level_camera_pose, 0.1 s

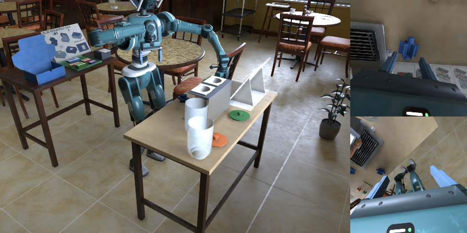R -143 615 1683, 0 100 0, -90 0 -44, 110. L 345 906 1964, 0 100 0, 68 0 74, 58. Base. Camera 1009, 0 51 86, 100 -1 0
R464654671500600500410500456110 L586727741500600500568500574058 B500500500

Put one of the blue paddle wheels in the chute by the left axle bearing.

L586732741500600500568500573058
